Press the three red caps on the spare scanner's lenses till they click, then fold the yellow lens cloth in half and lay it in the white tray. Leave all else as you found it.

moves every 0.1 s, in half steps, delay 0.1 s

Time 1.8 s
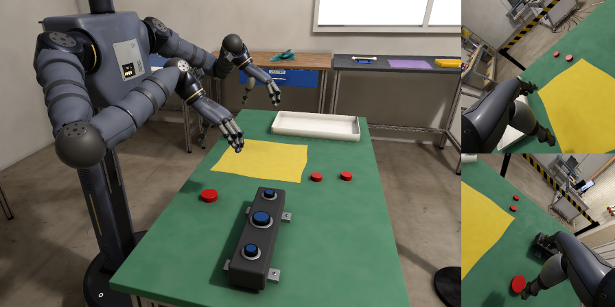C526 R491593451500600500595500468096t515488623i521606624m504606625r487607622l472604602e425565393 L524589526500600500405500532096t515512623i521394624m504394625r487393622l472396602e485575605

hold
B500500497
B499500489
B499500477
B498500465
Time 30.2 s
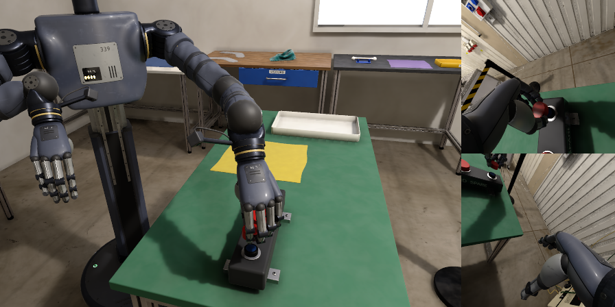C526 R407593403500600500543500410096t515488623i521606624m504606625r487607622l472604602e319565410 L508605372500600500480500598029t515477624i521433626m504432625r488439622l472438609e497564475

L500536500
L500526500t499488498
L500520500
L500516500t500491499i500506499m500503499e502500499
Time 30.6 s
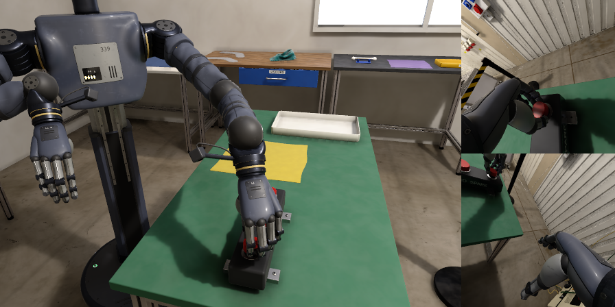C526 R407593403500600500543500410096t515488623i521606624m504606625r487607622l472604602e319565410 L508612372500600500480500598029t515477624i521433626m504432625r488439622l472438609e495567475

L501512502t501497500i500502500m500501500
L503504500t501500500i500499500m500499500r500499500l500499500
Lt501502500i500497500m500497500r500497500l500497500
Lt500503500i500496500m500496500r500496500l500496500
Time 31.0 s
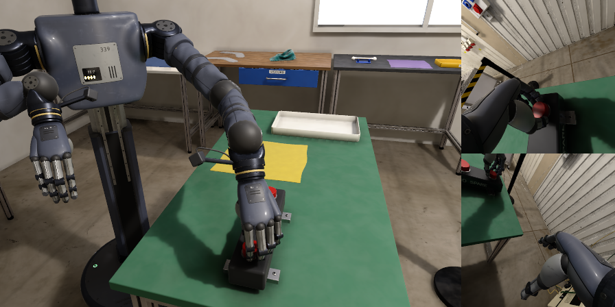C526 R407593403500600500543500410096t515488623i521606624m504606625r487607622l472604602e319565410 L508614372500600499480501598031t515478625i521433626m504432625r488439622l472438609e495567475

Lt500504500i500496500m500495500r500495500l500495500
L500500500i500496500m500497500r500496500l500496500
Lt500500499i500496499r500491500l500490500
Li500498499r500492500l500491500
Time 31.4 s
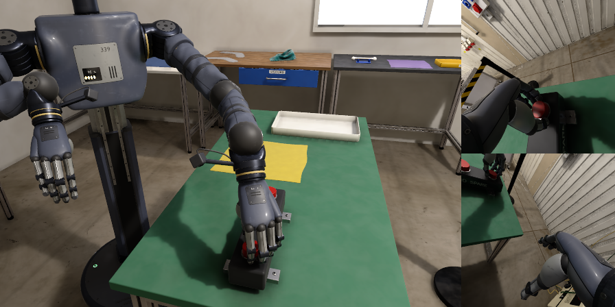C526 R407593403500600500543500410096t515488623i521606624m504606625r487607622l472604602e319565410 L508615372500600500480500598039t515481625i521429626m504427625r488435622l472434610e495567475

Lt500498500
L500496500t500503500i500497500m500496500r500494500l500494500
L500480500
L500462503503500500500
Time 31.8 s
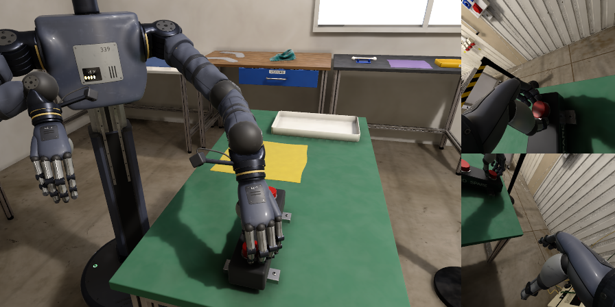C526 R407593403500600500543500410096t515488623i521606624m504606625r487607622l472604602e320565410 L508615372500600500480500598040t515481624i521426625m504426625r488426622l472424610e495567475

L496460518508500501500t500501500
L492470532511500501500
L493492533511500501500
L494512525510500503500
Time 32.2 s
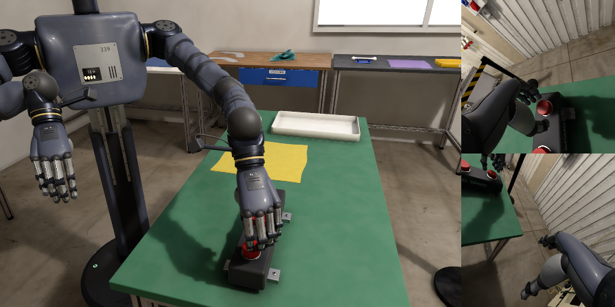C526 R407593403500600500543500410096t515488623i521606624m504606625r487607622l472604602e319565410 L507607375499600504479496598046t515484624i521423625m504423625r488423622l472421610e498565477

L497530512
L498538504
L500544503
L501556504i500498500
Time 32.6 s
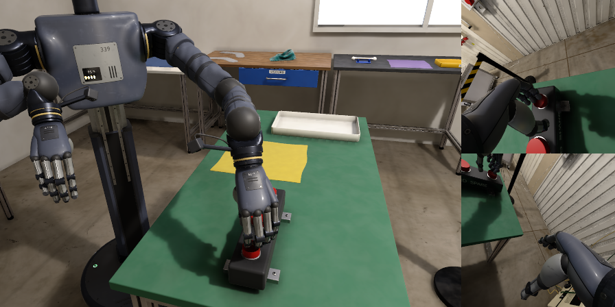C526 R407593404500600500543500410096t515488623i521606624m504606625r487607622l472604602e320565410 L507610378498600507480493598045t515484624i521425625m504424624r488423622l472421610e498567478

L501558504i500497501m501497501
Li500495502
Lm501495502
Li501493503m501494503
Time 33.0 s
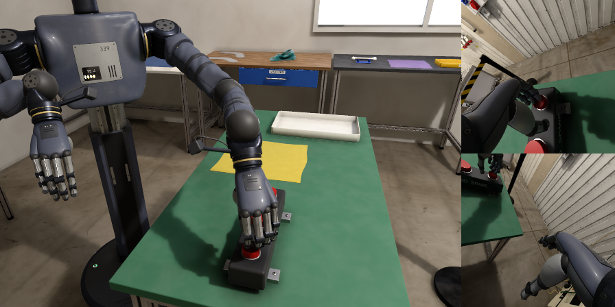C526 R407592404500600500543499410096t515488623i521606624m504606625r487607622l472604602e319565410 L507611378499600503479497598042t515484624i521427624m504426624r488423622l472421610e498568479

L502550509i501492503m500493503
L502526509i501491503
R507504489t500504501i500496501m500496500r500496500l500497502 L502500506i501490502m500493502
R513506477t500512501i500488501m500488500r500488500l500491505 L501488502
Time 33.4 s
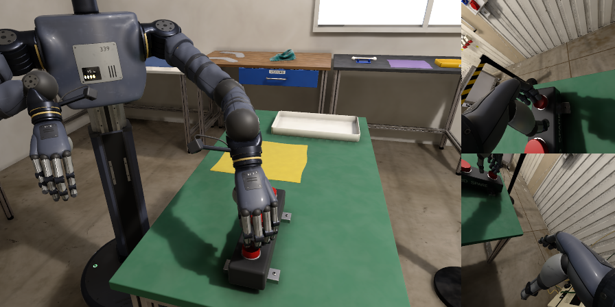C526 R407592404500600500543500410096t515488623i521606624m504606625r487607622l472604602e319565410 L506610379499600504479496598045t515484624i521424626m504423625r488423622l472421610e499568479

R519506463t500511501i500488501m500488500r500488500 L499478498504502499500
R527506444t500513500i500488500m500488500r500488500l501491504 L484464499499502498500i500501499m500502499
R535510430499498498500t500511500i500489500m500488500r500488500l501491503 L473460501496500498500t500507500i500498499m500497499r500493500l501495500
R540514418t500506500i500498500m500498500r500494500l501495502 L453470498494500499500
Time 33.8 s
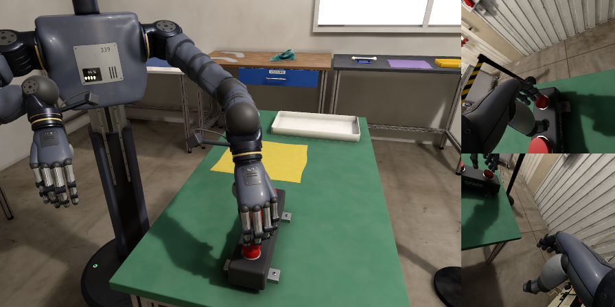C526 R411594396500600500543500410078t515500624i521592626m504594625r488594622l472595607e322565410 L506606379499600507480493598051t515484624i521417627m504419626r488423622l472421610e499566479

R544516410t501519500i500490500m500494500r500495500l500494501 L438486495494502499500l501495500e498504501
R546516409t500503500i500499500m500499500r500498500 L430494494496502501500l500497499
R545516412497498500500t501515499i500492500m500494500 L432492494494502499500r500499500
R542514417t499494500i500501500m500498500e547490489 L438492498
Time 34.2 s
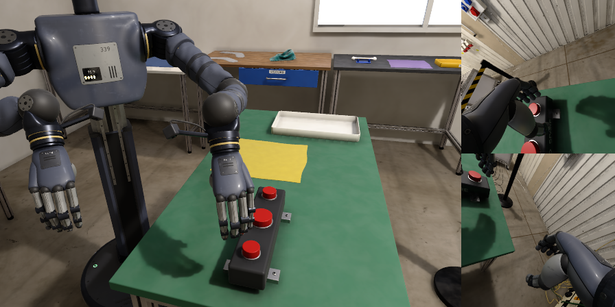C526 R419596380500600500544500410058t515513625i521584626m504588625r488587622l473588609e330565408 L496602378500600503481497598060t515490624i521415626m504416626r488416622l473415610e499567479

R538512425 L449494499497500500500
R529508440 L463496498497500500500
R519506460t500496500 L475498497497500500500
R510504480 L487498500
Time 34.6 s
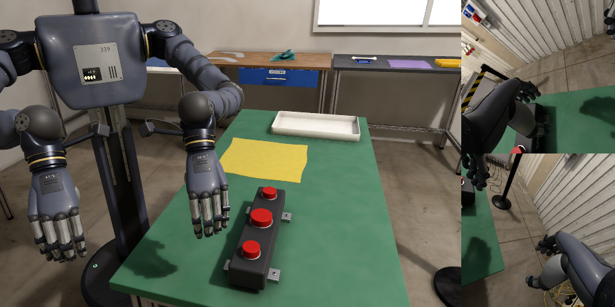C526 R428599362500600500545500410058t515511625i521584626m504584625r488585622l473586609e339563406 L483600377500600500481500598060t515491624i521415626m504416626r488415622l473414609e497569478

hold
hold
R498500501500498500500
R500500500
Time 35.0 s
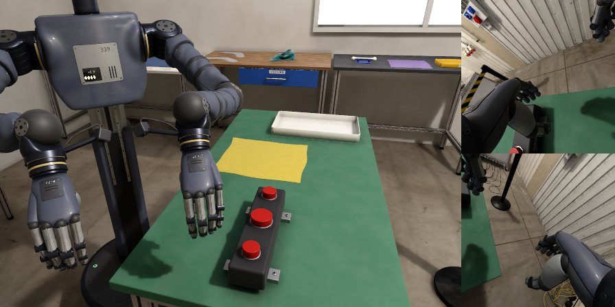C526 R429600360500600499545499410059t515509625i521584626m504584625r488585622l473586609e341563406 L481600377500600499481501598060t515491624i521415626m504416626r488415622l473414609e496569478

R500500500500500500500
L500500500
B499500505
B498500514
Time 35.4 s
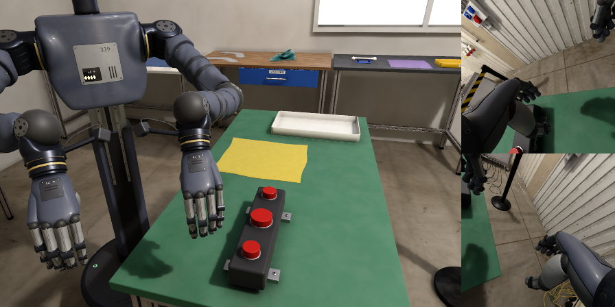C526 R429600360500600499545499411059t515509625i521584626m504584625r488585622l473586609e341563406 L481600377500600499481501598060t515491624i521415626m504416626r488415622l473414609e496569478

B496500526
R504498502 L502500503 B495500536
L504500505 B493500545
B492500553
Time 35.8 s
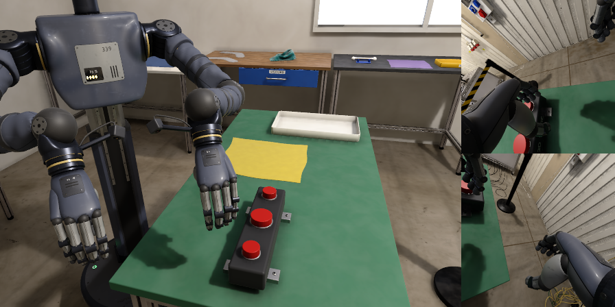C526 R437600363501600499549499413059t515509625i521584626m504584625r488585622l473586609e348563405 L488600383500600499476501597060t515491624i521415626m504416626r488415622l473414609e498569486

R501500502 L501500502 B491499560
L501498502 B490499567
R502500503 B489499572
B488499577
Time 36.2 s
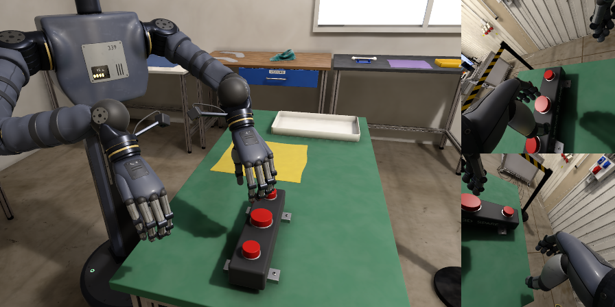C526 R465600379501600500565499424059t515509625i521584626m504584625r488585622l473586609e368563403 L511600408500600499458501591060t515491624i521415626m504416626r488415622l473414609e501569510

B488499580
B488499582
L498500501 B488499582
B488499581
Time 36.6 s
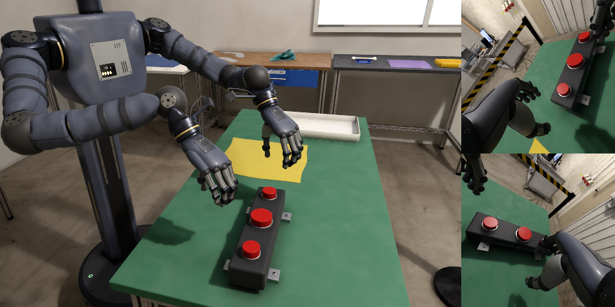C526 R494600406500600500581499441059t515509625i521584626m504584625r488585622l473586609e394563407 L532600445501600499438501579060t515491624i521415626m504416626r488415622l473414609e498569541

B488499578
B489499574
B489499569
B490499564
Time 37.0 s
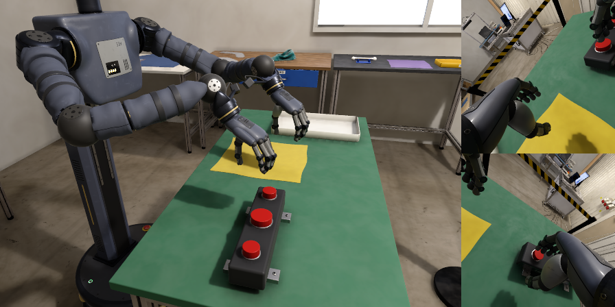C526 R515600439501600500592499462059t515509625i521584626m504584625r488585622l473586609e418563416 L543600486501600499421501562060t515491624i521415626m504416626r488415622l473414609e488569572

B491499557
B493499548
R499500496 L500500497 B494500539
R499500496 L499500496 B496500530
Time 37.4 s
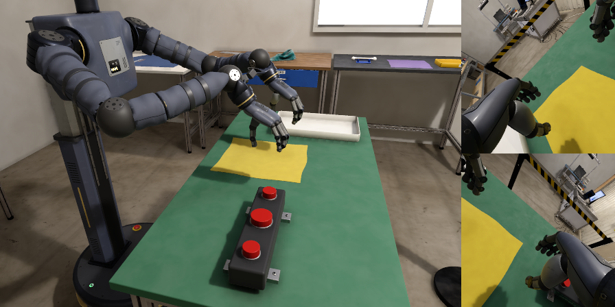C526 R525600463501600500597499477059t515509625i521584626m504584625r488585622l473586609e434563426 L545600514501600499413501549060t515491624i521415626m504416626r488415622l473414609e476569592

B497500520
R499500498 L499498496 B499500510
R499500496
R499500496 L500500497
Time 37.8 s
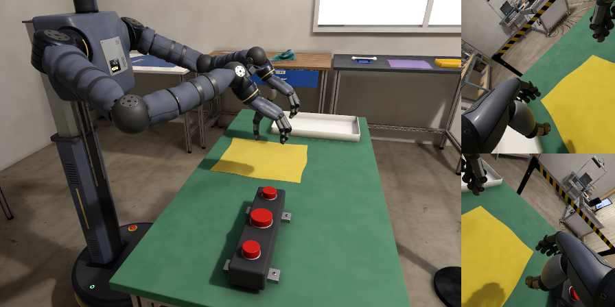C526 R528600476501600500599499485059t515509625i521584626m504584625r488585622l473586609e440563431 L544600528501600500409501542060t515491624i521415626m504416626r488415622l473414609e471569598

hold
hold
hold
R510514497499500498500 L512514499499500498500
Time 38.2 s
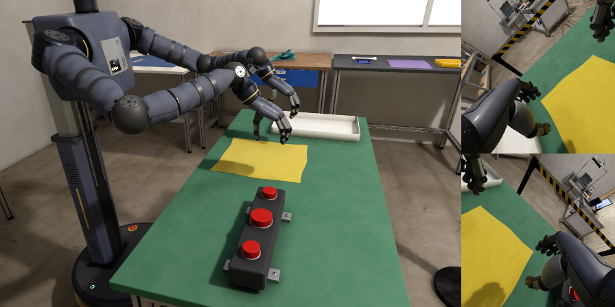C526 R529600475501600500599499485059t515509625i521584626m504584625r488585622l473586609e440563430 L544600527501600500409501542060t515491624i521415626m504416626r488415622l473414609e471569598

R524532494499500496500 L524530494498500497500
R541552491501500494500 L540552489498500494500
R551566488499500493500 L551566488497500492500
R554572488498500491500 L557572489497500492500
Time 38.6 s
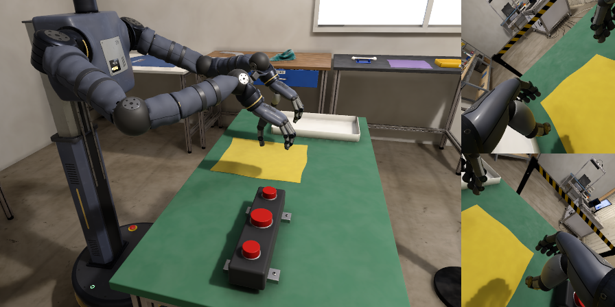C526 R533606474503600500599497485059t515509625i521584626m504584625r488585622l473586609e440566433 L549606526503600499409503542060t515491624i521415626m504415626r488415622l473414609e471571595

R553570490497500490500 L555568490495500491500
R541552491498500491500 L541552491497500492500
R526536495 L528536494498500494500
R513518497499500496500 L515516496
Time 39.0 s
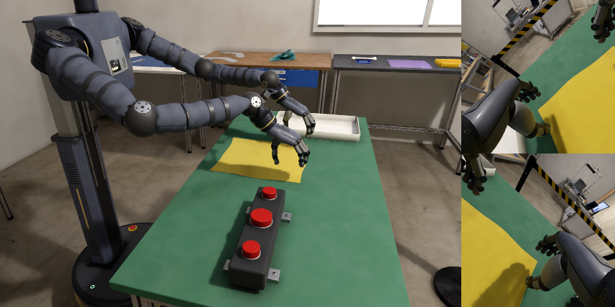C526 R544620472508600498598491485059t515509625i521584626m504585625r488585622l473586609e443570441 L560620524508600496410509542060t515491624i521415626m504415626r488415622l473414609e471571585

hold
hold
hold
R499516498 L500516503
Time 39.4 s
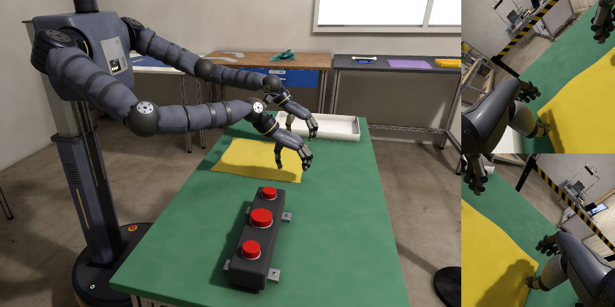C526 R546622471510599498598490485059t515509625i521584626m504585625r488585622l473586609e443571442 L562622524509599496410510542060t515491624i521415626m504415626r488415622l473414609e471571583

R499532498 L501532504
R500536500 L500538503
R501530502 L500532500
R497524502500500503500 L497524500501500502500
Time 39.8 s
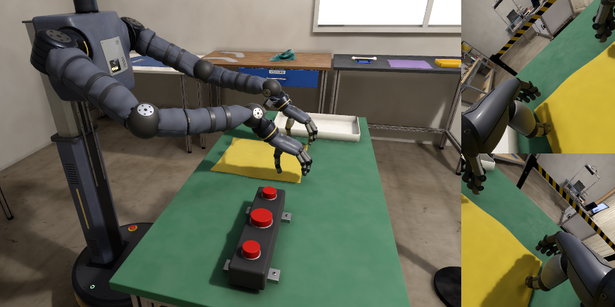C526 R546627471510599498598490485059t515509625i521584626m504585625r488585622l473586609e443572444 L562627524509599496410510542060t515491624i521415626m504415626r488415622l473414609e470572581

R494516502502500506500 L494516502502500506500
R491512502502500509500 L492512503503500508500
R491514502500500510500t501497500 L492512503505500509500
R491514502500500510500e504494502 L491512502505500509500t501505501
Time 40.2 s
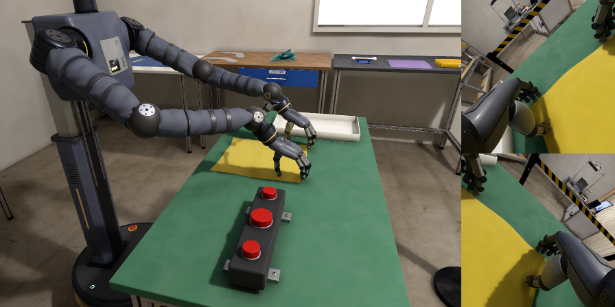C526 R545630471507600499599493485055t514514624i521584626m504585625r488585622l473586609e444573445 L561630524506600497409507542057t514487624i521415626m504415626r488415622l473414609e470572579

R490514503502500509500t501492500e503496500 L490512503505500509500
Rt502490500e503500500 L492512503t502509501
Rt501501501i500492500m500491500r500492500l500494500 Lt501498500i500508500m500505500r500505500l500507500
Rt501504500i500497500m500498500r500494500l500495500 Li500510500m500509500
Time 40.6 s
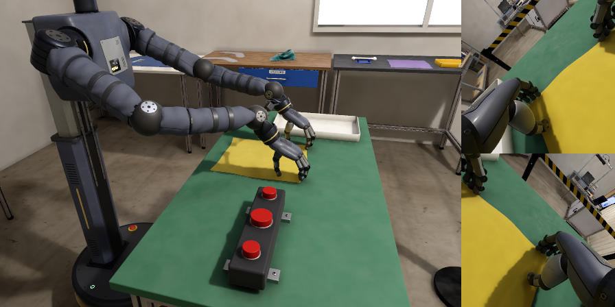C526 R544631472502600500599498485053t514517624i521584626m504585625r488585622l473586609e445571446 L560631525501600499409501542054t514484624i521415626m504415626r488415622l473414609e471570577

Rt502520497i500490499m500494499 Lm500505500r500505500l500506500
Rt504535490i500483497m500491498r500496500l500497500 Lt502498500m500506499r500505500l500504500
Rt505537487i499481496m500488497l500497500 Lt502501500m500501499r500507500l500505500
Rt503525490i499483496m500488498r500494500l500494500 Lt502488498i499509498m500505499r500507500l500505500
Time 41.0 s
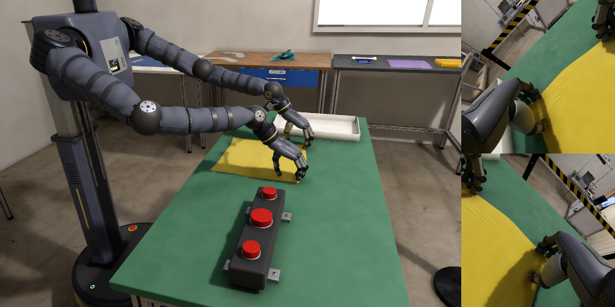C526 R543631472501600500599499485031t515531622i521575625m504579625r488579622l473581609e444571446 L560631525502600499409502542045t513482624i522423626m504421626r488421622l473421609e471571577

R497508500500500503500t498473507i500505501m500500501r500498500l500497500 Lt503475494i499515497m500507499r500505500l500504500
Ri501511503m500503503l500499500 Lt504471493i499516497m500507499
Ri501514503m500505503 Lt503477494m500507499r500504500l500503500
Ri501513502 Lt499517504i500489502m499500501r500497500l500497500
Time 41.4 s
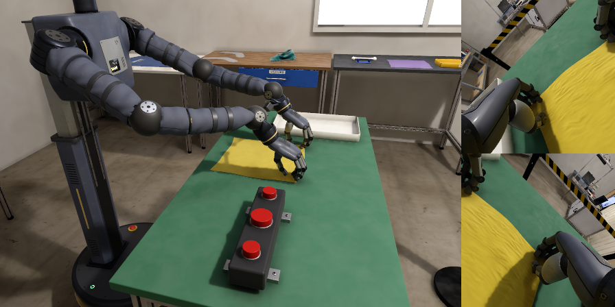C526 R543631472501600500599499485023t516532622i520567624m504572624r488575622l472576609e444572446 L560631525501600499409501542018t516463620i521436623m505425624r488428622l473426609e471571577

Rt499491502i501511502m500504502 Lt498524506
R502502499500500500500t499492501 L503502500500500500500
Rt499492501i501508501m500505501 Lt500510501i501492501
Lt500508501i501495501m500499501
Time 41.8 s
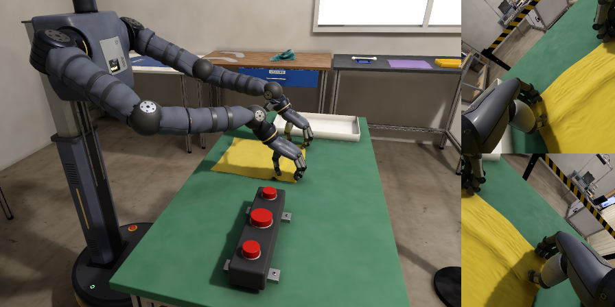C526 R543630472502600500599498485040t515521624i521577626m504574626r488575622l472577609e444571445 L560631525502600499409502542033t515475623i521428625m504426625r488425622l473424609e471571577

Ri500501500 Lt499507501i500498500
Ri499495499 Lt499507501i500499500
R500508500i499493499 L497508502t499507501m500498500
R500514497 L495512504501500504500t499507501i500501500
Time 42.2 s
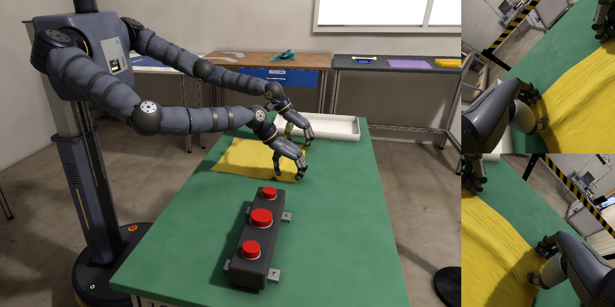C526 R543631472502600500599498485044t515519624i522581626m504576626r488575622l472577609e444571446 L560631524502600499409502542039t516479624i521424625m504426626r488425622l473424609e471571577

R499518496500502503500m499501501 L495516504t500498501i500508500m500505500r500505500l500506500
Rm499501500 Lt500497501i500511500
Rm499500500 Lt500497500i500508500m500511500r500505500l500506500
Rt500498501i500499500 Lt500495500i500506500m501501499r500505500l500505500
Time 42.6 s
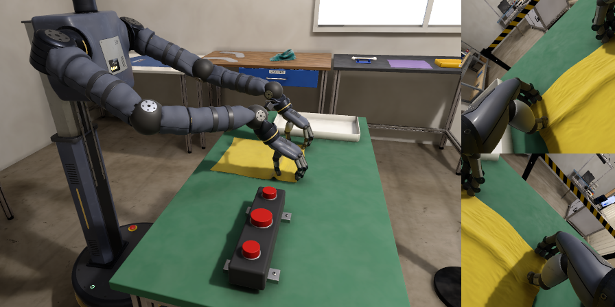C526 R544631472501600500599499485042t515518624i521575625m504576626r488575622l472577609e445571447 L560631525501600499409501542035t515478625i521430626m503426626r488429622l472428609e471570577

Lt500494500r500505500
hold
Rm500499500 Lt500493499i500504499m500504500r500505500l500504500
Lt502480494i499512497m500508499r500505500l500504500
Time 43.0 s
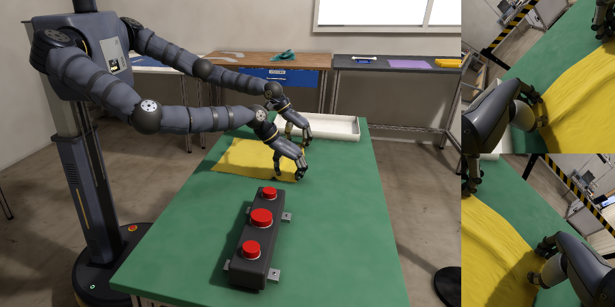C526 R544631472501600500599499485041t515519625i521575625m503576626r488575622l472577609e445571447 L559631525501600499409501542029t515475625i521434626m504427625r488434622l472432609e471570577

Rt500498500 Lt503468487i499519493m500512497l500504500
Rm501498500 Lt503470488i499516494r500503500l500503500
Lt501488496i500507498m500506499r500502500
Lt499517506i501490503m500501502r500496500l500496500
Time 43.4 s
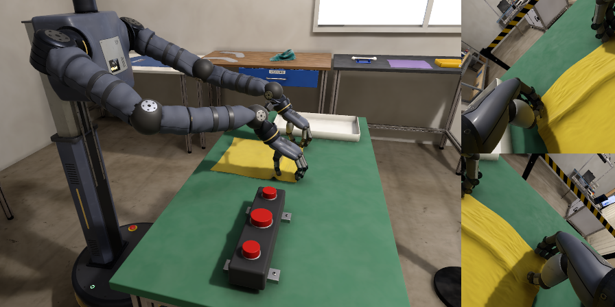C526 R544631472501600500599499485042t515518625i521574625m504575625r488575622l472577609e445571447 L560631525501600499409501542000t516454618i520446623m504435623r488439622l472437609e471570577

Li501488503m500500503
Li501486503
Rt499500501 Li500489502
R504504499m500498500 L504504499500500500500t500505501i500491502m499500502
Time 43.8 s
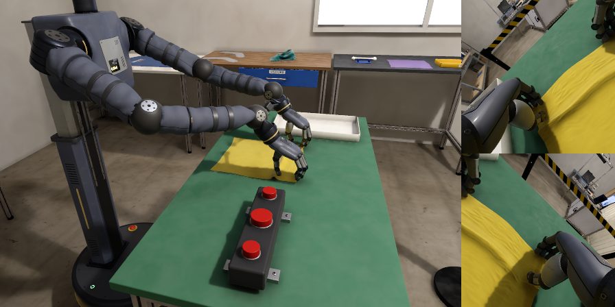C526 R544631472501600500599499484041t516518624i521574625m504575626r488575622l472577609e445571447 L560631525501600499409501542014t515466623i521439624m504436625r488436622l472434609e471570577

Rt499500500
Lt500504501i500495501
Li500497501m500498501
Rt499502500m500501500 Lm500497501
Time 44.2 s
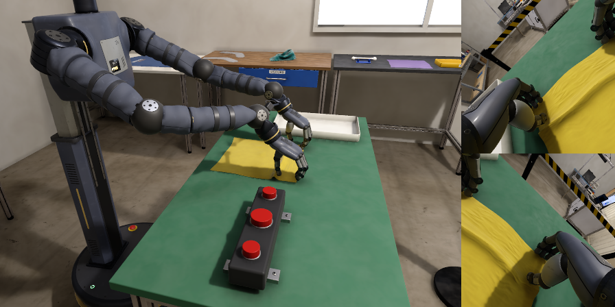C526 R544630472500600500599500484042t515517625i521574625m504573625r488575622l472577609e445571447 L560631524502600499410502543021t515471624i521433626m504438626r488435622l472433609e471570577

Rt499503500 Li500499500m500496500
R499508498 L500510503501500502500t501511500i500490499m500487500r500491500l500491500
R496514495502500499500t500504500i500499500m500499500r500499500l500499500 L498516504502498503500i500491499m500487500r500493500l500494500
R496516495t500511500i500495500m500495500r500495500l500495500 L498518504t501504501i500499500m500497501r500501500l500502500
Rt500507500 Lt500492499i500508499m500505500r500509500l500509500
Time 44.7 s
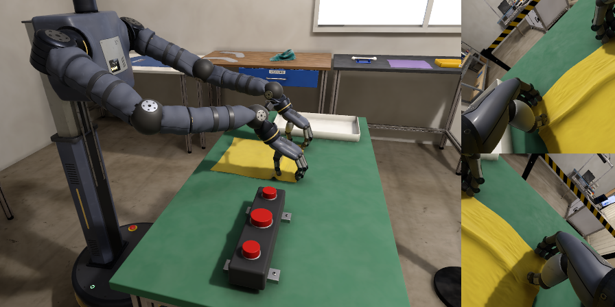C526 R544630472501600500599499484041t515518625i521574625m504574625r488575622l472577609e445571446 L560631524501600499409501542031t515474624i521427625m504430625r488429622l472427609e471570577

R502518496t500506500i500495500m500495500r500495500l500495500 Lt502478494i500516497m500510498
Rt500501499i500495500m500495500r500494500l500495500 Lt503466487i499521494m501514496
Rt500504499i500499500m500499500r500494500l500494500 Lt504469486i499517495m501514496
Rt501520495i500493498m500496498r500495500l500495500 Lt502485493i499509497
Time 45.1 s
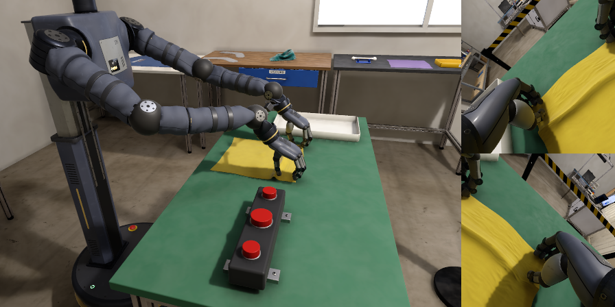C526 R543630472501600501599499484034t515520625i521569625m504569625r488569622l472571609e445571446 L560631524502600499409502542013t516462621i521438624m504431625r488437622l472435609e471570576

Rt502535489i500486495m500493497 Lt499519508i500492503m500496502r500498500l500498500
Rt504543484i499482494m500491497 L500512503t499522508i501493503m499494503r500497500l500497500
Rm500493498r500499500l500499500 Li501493503
Rt502513495m500494499r500497500l500497500 Li501492503m499496502
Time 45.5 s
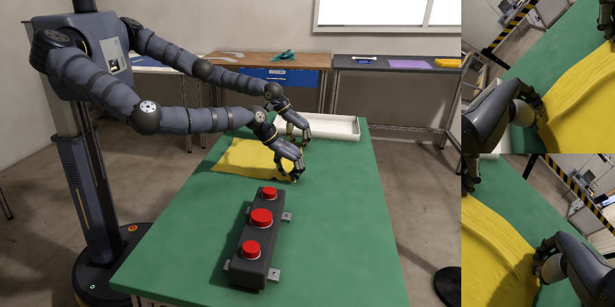C526 R543631472501600501599499485000t517546618i521556622m504563623r488564622l472566609e445572446 L560631525501600499409501542006t516460622i520441623m504439623r488437622l472434609e471570576

Rt499480508i501508503m500504503r500502500l500501500 Lt499511502i501490503m500496502
R503502500i501509504m500505504 L503502500500500500500t498511502i501489503m500495502
Ri501511504m500506504 L504504499t498512502i501488503m500495502
Rt499491502i501510503m499506503 Lt499507501
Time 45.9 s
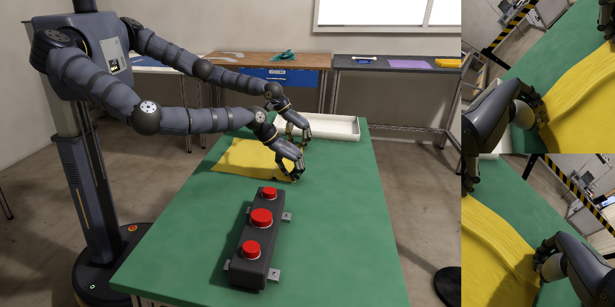C526 R544631472501600500599499485007t516538622i521559623m504561624r488564622l472566609e445572446 L560631525501600499409501542017t515469624i521438625m504436625r488435622l472433609e471570577

Rt500494501i501509502 Lt500502500m500499500
Rt500494501i501509502m499505502 Lt500500501m500501500
R503508498t500495501m500505502 Lm500501500
R503512498t500487501i501517501m500514501r500508500l500508500 L502510499501500502500t500509501i500486500m500492500r500491500l501491500
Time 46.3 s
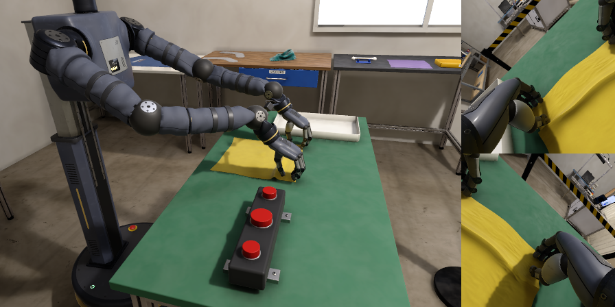C526 R544631472501600500599499484018t515530624i521563625m504564625r488565622l472567609e445571446 L560631525501600499409502542025t515473624i521434626m504434626r488435622l472433609e471570577

R502518496t500484501i501521501m500518501r500510500l500510500 L500516500t500511500i500484499m500491500r500490500l501490500
R500520497t499483501i500521500m500518501 L498520501502500503500t500513499i499485498
Rt499483500i500517499m500513500 Lt501513500i499498499
Rt499501501i500494500m500493500r500495500l500495500 Lt501499501i500511500m500506500r500506500l500505500
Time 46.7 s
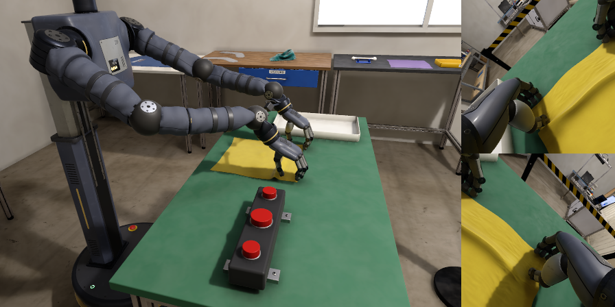C526 R544631472502600500599498484036t516525624i522577626m504576625r488574622l472576609e445572446 L560631524501600499409501542037t514474624i521419626m504427626r488426622l473424609e471570576

Ri499490500m500488500r500495500 Lt501498501m500505500r500506500l500505500
Rt499501501i499488500m500488500r500495500 Li500512500m500505500r500506500l500505500
Rt500502500i500492499m500494499r500495500l501495500 Lt501497501m500506500r500505500l500505500
R502520496t500501501m500495500r500495500 Li500506500l500505500
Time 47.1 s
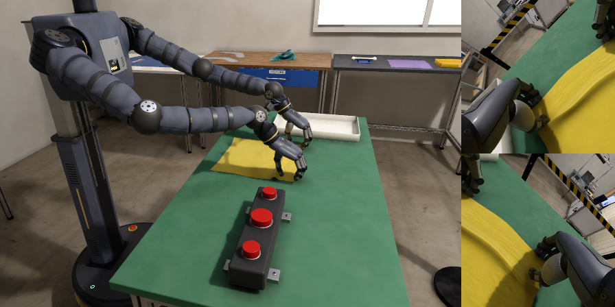C526 R544631472501600501599499485029t515527624i521574626m504569626r488570622l472571609e445572447 L560631525501600500409501542029t514473624i521428626m504431625r488431622l473428609e471570576

Ri500495500 Lt501500501m500501500r500504500l500505500
Rt500501501i500496500 Lt502487496i500508498m500504498r500506500l500506500
Rt500501500i500496500 Lt503475491i499514496m500508497r500506500l500506500
Rt501511497i500494498m500496498r500495500l500495500
